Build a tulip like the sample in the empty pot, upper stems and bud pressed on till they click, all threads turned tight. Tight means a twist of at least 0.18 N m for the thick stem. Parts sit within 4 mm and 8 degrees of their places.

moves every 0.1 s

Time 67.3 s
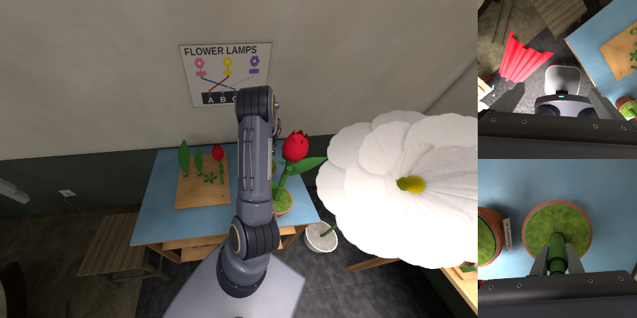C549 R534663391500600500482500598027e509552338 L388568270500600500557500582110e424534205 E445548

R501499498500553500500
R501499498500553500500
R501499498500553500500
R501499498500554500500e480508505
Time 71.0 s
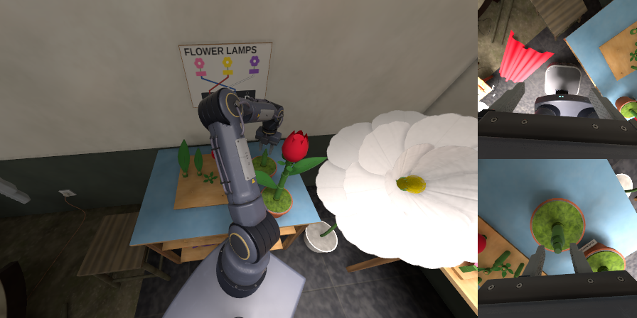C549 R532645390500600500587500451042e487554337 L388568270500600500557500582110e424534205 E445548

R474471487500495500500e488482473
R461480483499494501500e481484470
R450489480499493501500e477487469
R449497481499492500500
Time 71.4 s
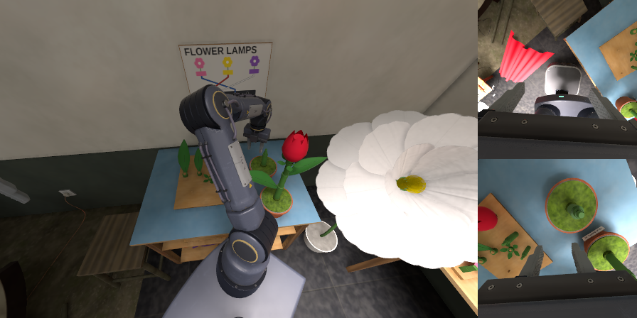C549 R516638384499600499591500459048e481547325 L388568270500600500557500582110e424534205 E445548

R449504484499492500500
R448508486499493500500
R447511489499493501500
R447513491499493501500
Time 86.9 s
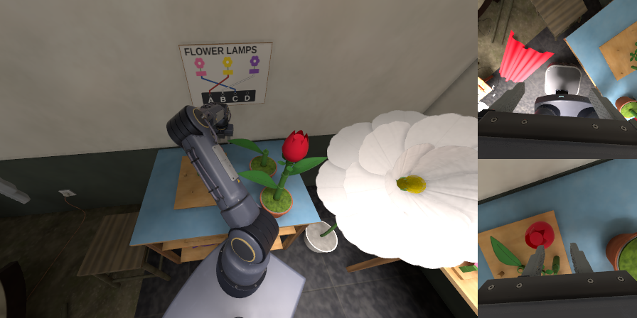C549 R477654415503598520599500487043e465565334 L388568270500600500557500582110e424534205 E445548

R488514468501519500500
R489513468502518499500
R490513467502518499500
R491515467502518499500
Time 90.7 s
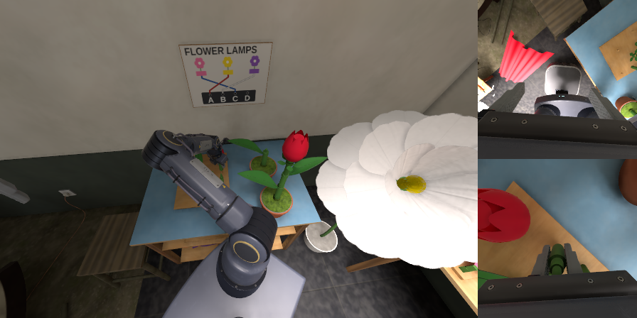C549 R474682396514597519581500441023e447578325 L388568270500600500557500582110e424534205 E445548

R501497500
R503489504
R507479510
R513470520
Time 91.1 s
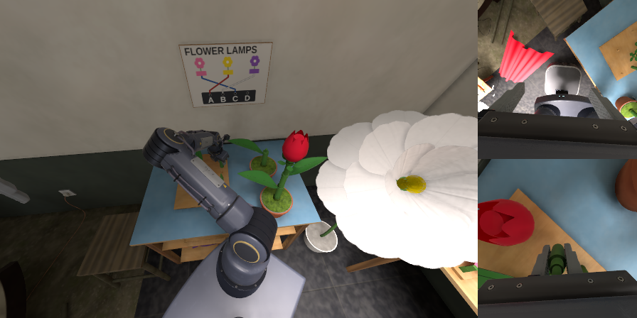C549 R475677399514597519581500441023e448576325 L388568270500600500557500582110e424534205 E445548

R519466528500501500500
R524465532e516496516
R527465531e518496517
R531464529e521495518
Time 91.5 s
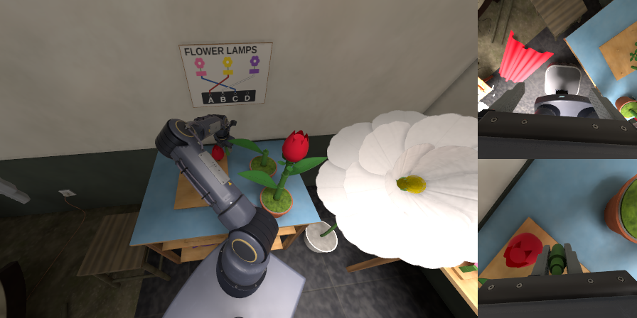C549 R485662412514597519580500441023e455574332 L388568270500600500557500582110e424534205 E445548

R533463526501501500500
R534464522
R536462518
R538462511
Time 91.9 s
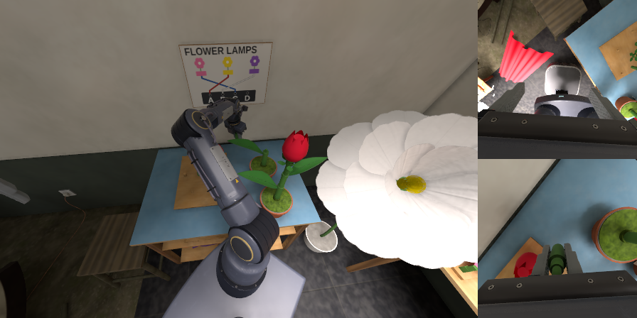C549 R500647421514597519580500440023e465570338 L388568270500600500557500582110e424534204 E445548

R539463503
R540465494e519484499
R541466486500501500500
R539469477
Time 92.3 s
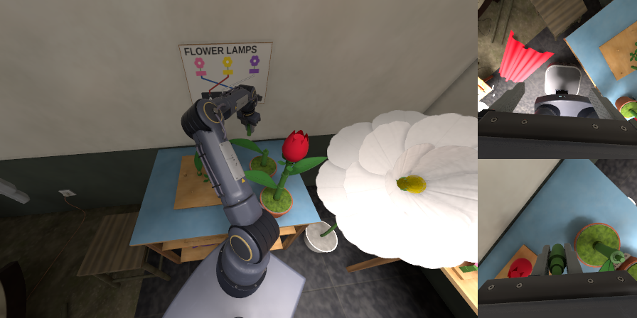C549 R516633418514597519579500439023e474562338 L388568270500600500557500582110e424534204 E445548

R537472470
R534477464
R532482459500501499500e508475476
R527490457e505478475
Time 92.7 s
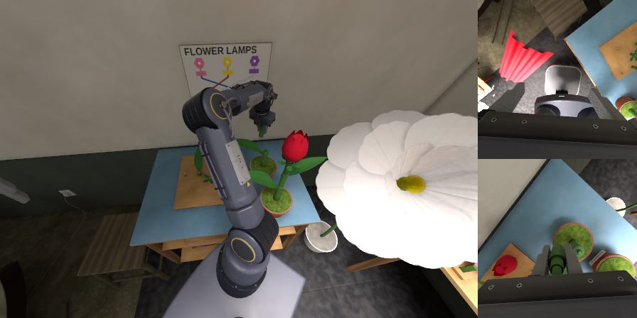C549 R530625404515597520579500439023e480551329 L388568270500600500557500582110e424534205 E445548

R522498458500501500500e504482477
R514507470e503490486
R507512483
R503509493
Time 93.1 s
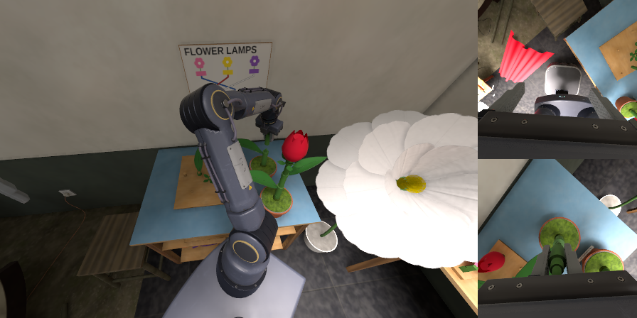C549 R535628393515597519579501438023e482546323 L388568270500600500557500582110e424534205 E445548

hold
hold
R500499499
R500500499
R500502499
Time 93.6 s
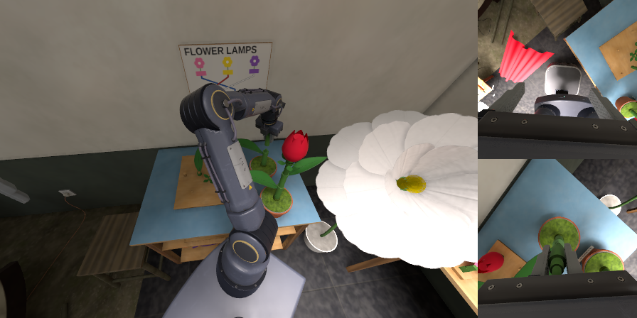C549 R535629393515597519579500438023e482546323 L388568270500600500557500582110e424534205 E445548

R500504498
R501505498
R501505499
R500504499
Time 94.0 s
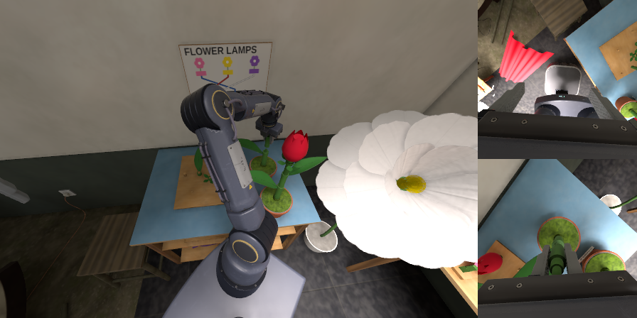C549 R535631393515597519579500438023e482546324 L388568270500600500557500582110e424534205 E445548

R500504499
R500505499
R500505499
R500505498
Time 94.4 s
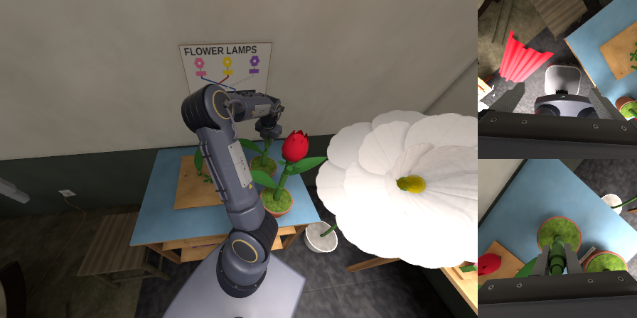C549 R535634393515597519579500438023e482547325 L388568270500600500557500582110e424534205 E445548

R501505498
R501505498
R500505499
R500504499
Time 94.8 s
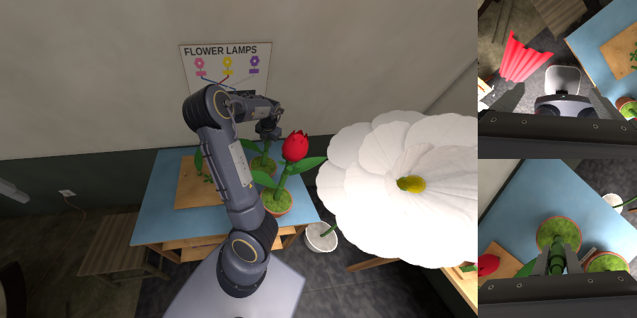C549 R535636393515597519579500438023e482547325 L388568270500600500557500582110e424534205 E445548

R500505499
R500505499
R500505499
R501505499
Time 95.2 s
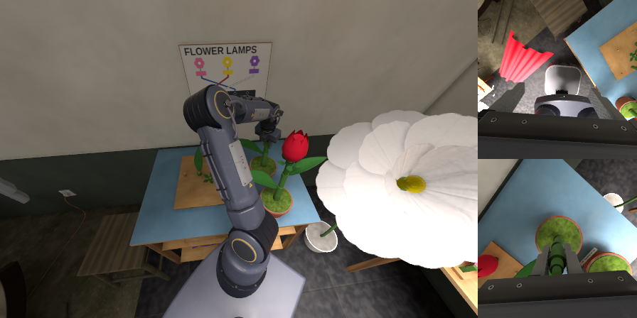C549 R535639393515597519579500438023e482548326 L388568270500600500557500582110e424534205 E445548

R501505499
R500505499
R500505498
R500505498
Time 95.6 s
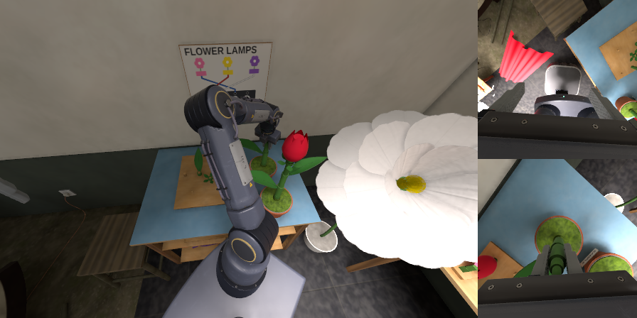C549 R535640393515597520579500438023e482549327 L388568270500600500557500582110e424534205 E445548

R500507499
R500509499
R500511499
R500513499500500500500
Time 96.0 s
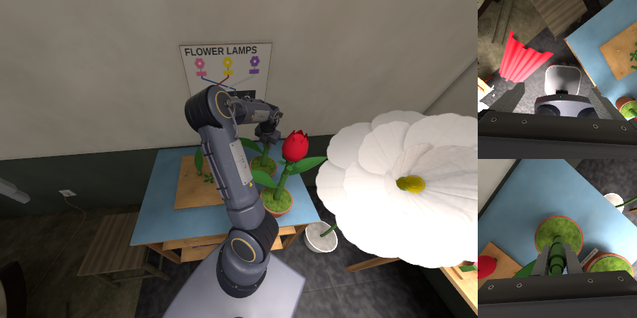C548 R535641394515597519579500438023e483549329 L388568270500600500557500582110e424534206 E445548

R501500500
hold
R501500499
hold
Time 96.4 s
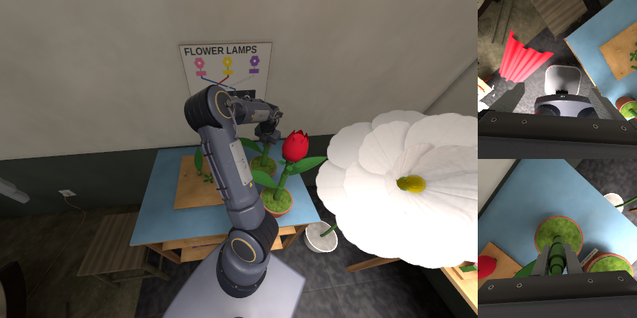C549 R535641393515597519579500438023e482549327 L388568270500600500557500582110e424534205 E445548

hold
hold
R500500499500500500515
hold
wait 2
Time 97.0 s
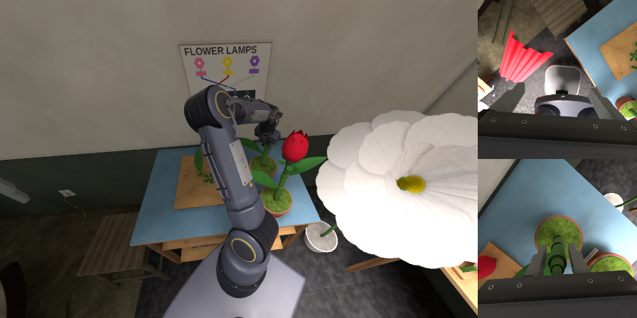C549 R535641393515597519579500438038e482549327 L388568270500600500557500582110e424534205 E445548

R500496498
R499486496
R497475493
R495467492
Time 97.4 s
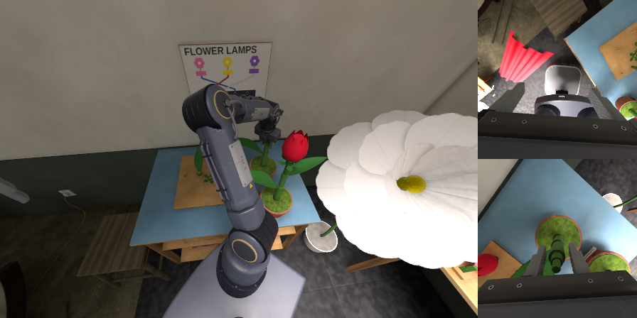C549 R534636392515597519579500438038e482547324 L388568270500600500557500582110e424534205 E445548

R493463492500499500506
R489460495499497501500e494491481
R481462499498495502500
R469469506498493502500
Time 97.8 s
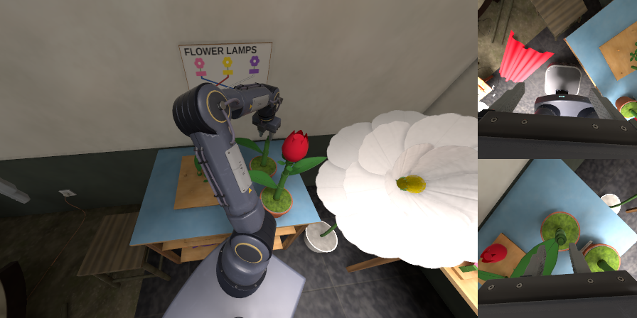C549 R529620391513597519581500441044e480543317 L388568270500600500557500582110e424534205 E445548

R458478512497491502500
R451488515497491502500
R449498515497491501500e485509504
R449506513497491502500e483511506
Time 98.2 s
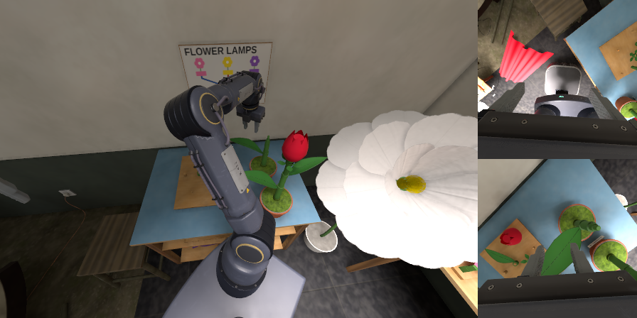C549 R510615397509598516588500452044e476544316 L388568270500600500557500582110e424534205 E445548

R448511511497491502500e483512507
R450514508497491502500e484512505
R450518505497491502500e483513505
R452521502497491501500e483514504
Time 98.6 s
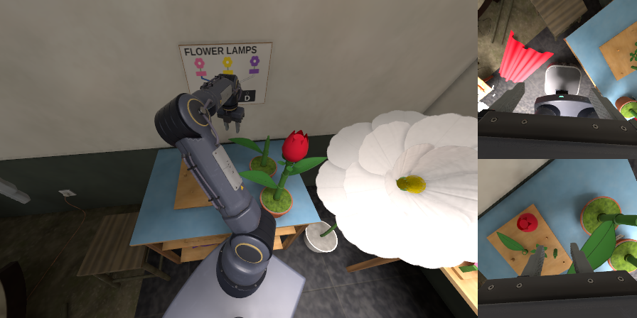C549 R489621401505599512593500464044e469550318 L388568270500600500557500582110e424534205 E445548

R453524500497491501500e483514504
R454527498497491502500e483515504
R456529496497491502500
R458532494497491501500
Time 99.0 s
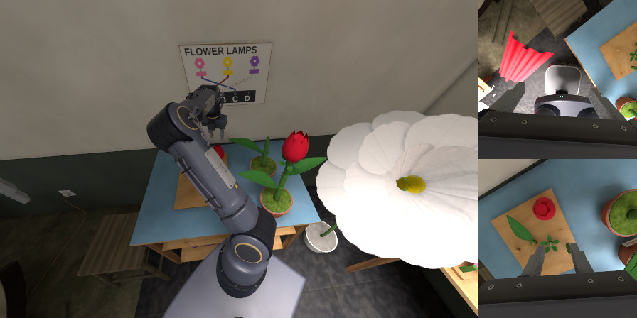C549 R469633401502600508597500477044e462556320 L388568270500600500557500582110e424534205 E445548

R460534492497491501500
R463536491497491501500
R465539490497491501500
R468541489497491501500e482523503
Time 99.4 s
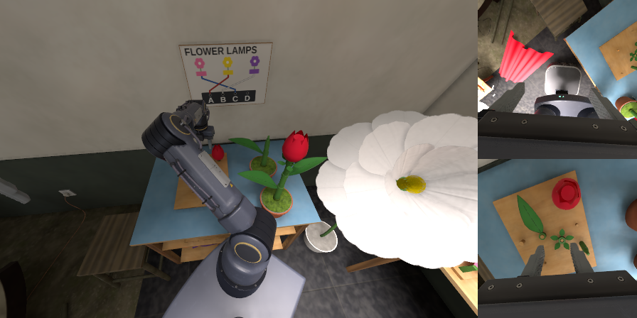C549 R453648397501600503599500489044e455563322 L388568270500600500557500582110e424534205 E445548

R471543488497491501500
R475545488497491500500
R479547489497491500500
R485547491497491500500
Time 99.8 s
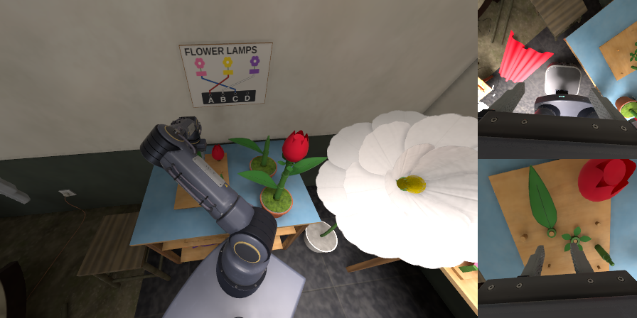C549 R442667393500600498600500503044e449573324 L388568270500600500557500582110e424534205 E445548

R490545493497492501500e491528510
R494537495498494501500
R498527497499496500500
R500512498
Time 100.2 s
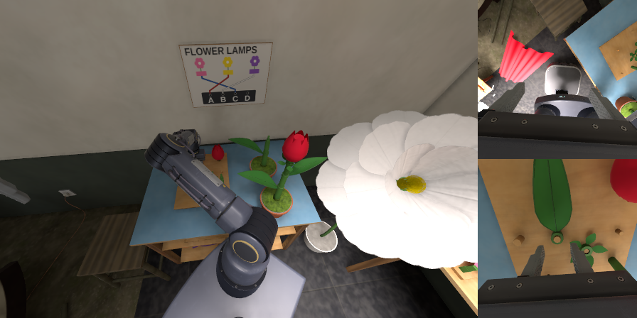C549 R439683391501600495599500512044e446583328 L388568270500600500557500582110e424534204 E445548

R501503499500499500500
hold
hold
R500511499501501500500
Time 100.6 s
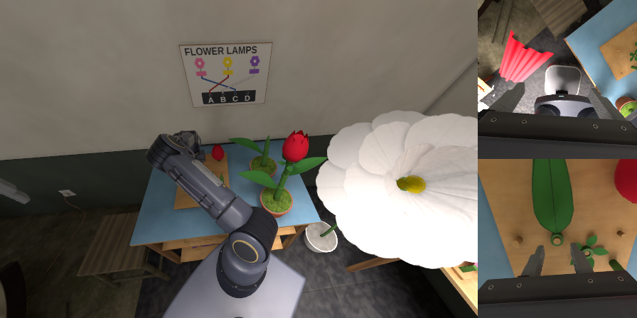C549 R439685391501600495599500513044e446584328 L388568270500600500557500582110e424534204 E445548

R500522499
R500528499502502500500
R500525500
R501515499502501501500
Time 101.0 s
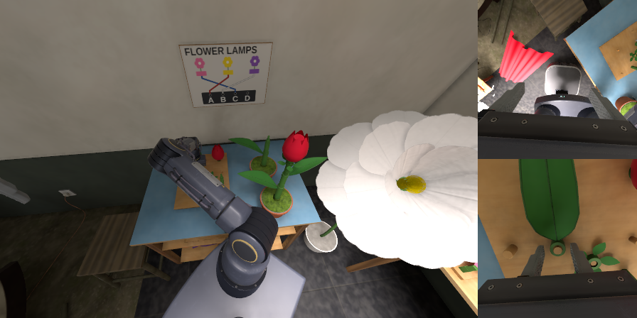C549 R439695391501600497599500511044e445590330 L388568270500600500557500582110e424534205 E445548

R501505499
hold
R500499500500500500474
hold
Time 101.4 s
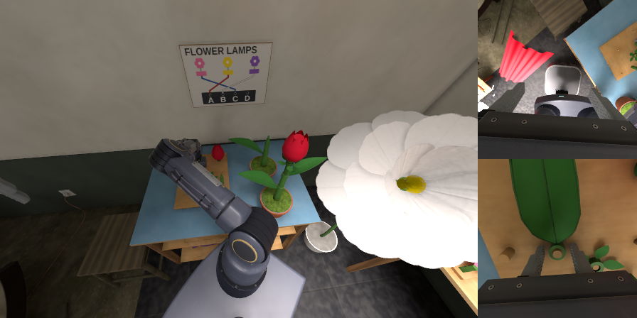C549 R439696391500600498599500510044e445590330 L388568270500600500557500582110e424534205 E445548

hold
hold
hold
hold
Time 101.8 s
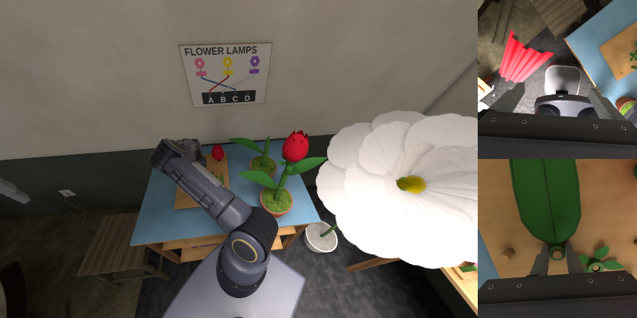C549 R439696391500600498599500510026e445590330 L388568270500600500557500582110e424534205 E445548

hold
R500498499501500500500
R500497499503500500500
R500494499
R501489499
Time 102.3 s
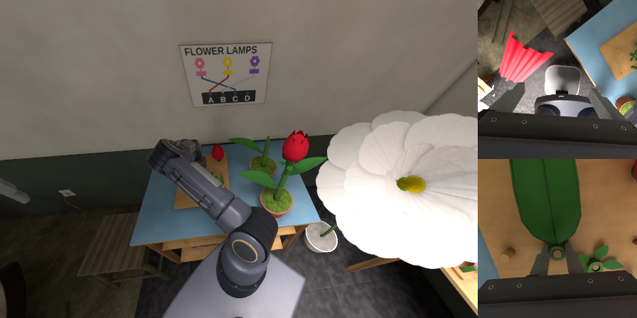C549 R439695391500600500599500510026e444589329 L388568270500600500557500582110e424534204 E445548

R501482499
R501479499
R500485499
Re498501498
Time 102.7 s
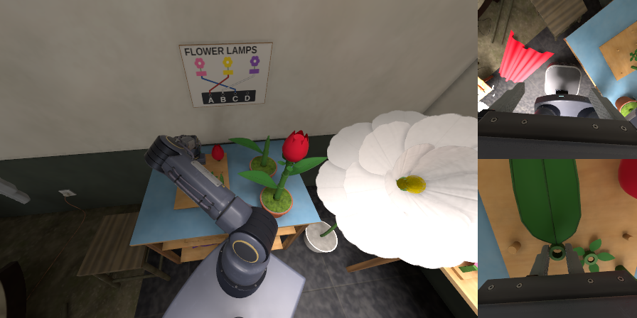C549 R439689391500600500599500510026e445584327 L388568270500600500557500582110e424534205 E445548

hold
hold
R501487499500504500500
R503474500500508500500
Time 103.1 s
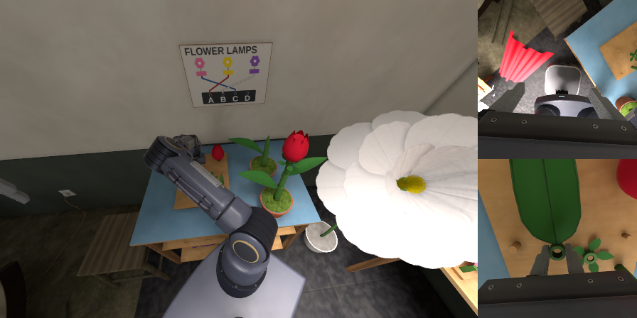C549 R439687391500600500600500508026e445584326 L388568270500600500557500582110e424534204 E445548

R506461503500512500500
R511454506500515500500
R516450508500516500500e509478494
R521451509500517500500e510481496
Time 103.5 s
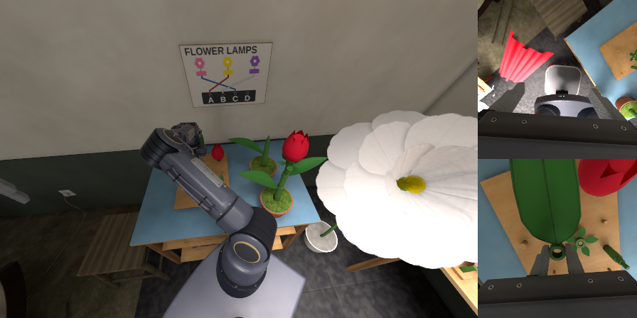C549 R443669393500600500599500488026e448574323 L388568270500600500557500582110e424534205 E445548

R525454511500517500500e512483500
R528456512500517500500e514483502
R532457512500517500500e515484504
R534460510500517500500e515486505
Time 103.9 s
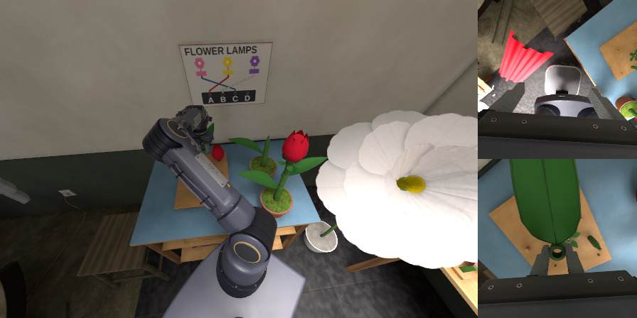C549 R454651398500600500594500465026e454567324 L388568270500600500557500582110e424534205 E445548

R538461510500517500500e516487505
R539464509500516500500
R541465508500517500500
R542467506500517500500
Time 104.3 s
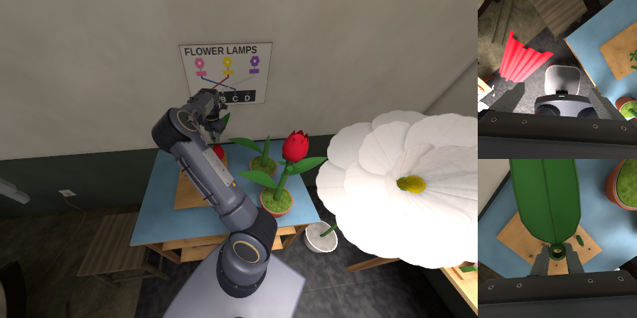C549 R470636402500600500582501443026e461561326 L388568270500600500557500582110e424534205 E445548

R544469503500517500500
R545471502500517500500
R546472500500517499500e516493506
R547474498500517499500e516494506
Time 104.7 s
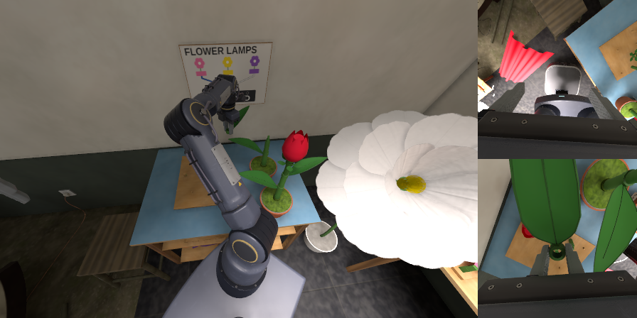C549 R488624404500600500565500424026e469557328 L388568270500600500557500582110e424534205 E445548

R548476495500517500500e517493506
R550477493500517500500e519493505
R551480490500517500500e519493504
R549483487500517500500e518493503
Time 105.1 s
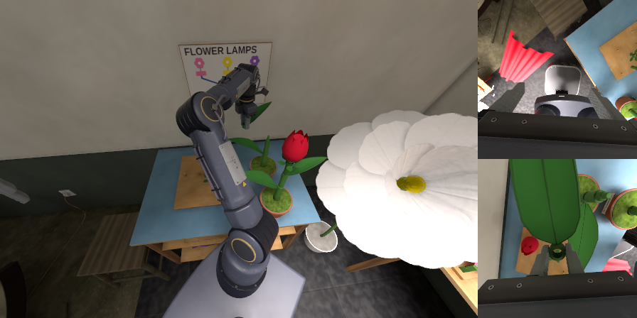C549 R508614402500600500545500411026e476553330 L388568270500600500557500582110e424534205 E445548

R550487484500517500500e517493503
R548492482500516500500e515495503
R543500481500515500500
R535507482500513499500
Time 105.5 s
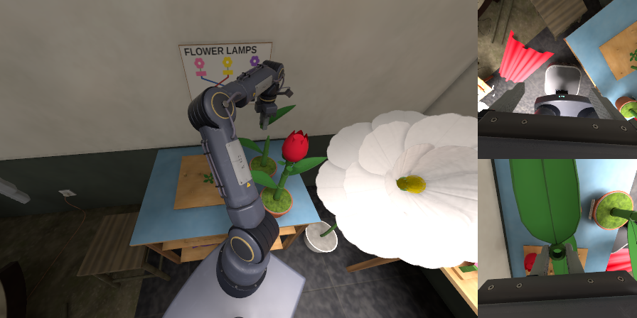C549 R528611395499600500523501403026e483551331 L388568270500600500557500582110e424534205 E445548

R521514488500509499500
R509517493500505500500
R502512497500502500500
hold
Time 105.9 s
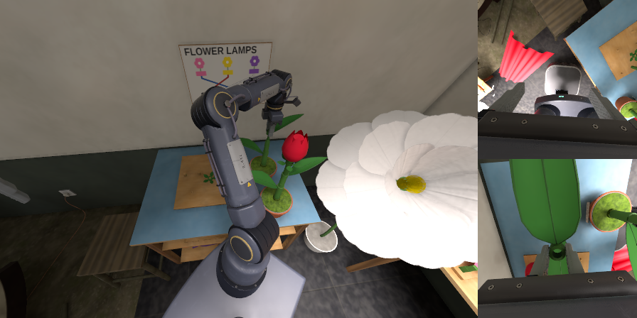C549 R534618392500600500514500401026e484551332 L388568270500600500557500582110e424534205 E445548

hold
R500499499
hold
R500502499
R500504498
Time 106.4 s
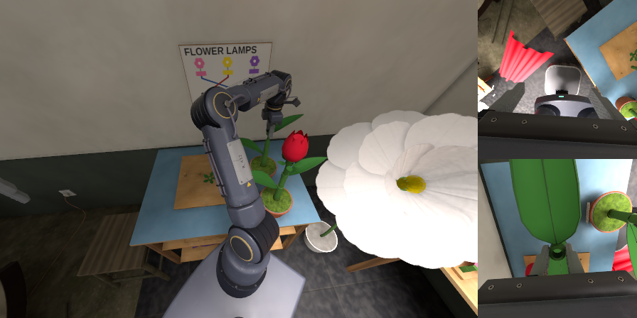C549 R534618392500600500514500401026e484552332 L388568270500600500557500582110e424534205 E445548

R500505498
R500505499
R500505499
R500505498
